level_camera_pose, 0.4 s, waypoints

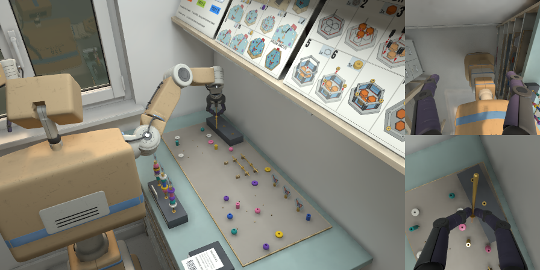R 27 859 1475, 0 92 38, 100 0 0, 0, tips 0 -8 146, 0 9 146. L -734 681 1149, 0 100 0, 91 0 42, 126, tips 0 75 146, 0 -74 147. Base. Camera 1001, -3 56 83, 100 5 0
R507715619500592538600500500000t500500500i500500500 L317670537500600500591500542126t500500500i500500500 B500500500

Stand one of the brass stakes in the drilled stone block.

R502711642512569571599500484000t500506498i500491496
